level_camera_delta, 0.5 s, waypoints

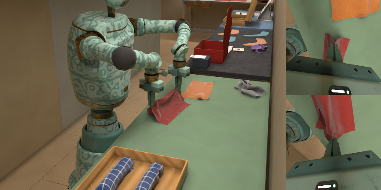R 39 624 1430, 0 100 1, 81 1 -59, 2. L 189 625 1647, 0 100 0, 79 0 -61, 3. Base. Camera 1512, 0 38 93, 100 0 0

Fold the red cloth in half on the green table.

R546455483499492500499 L533454491501491499499 B500500500
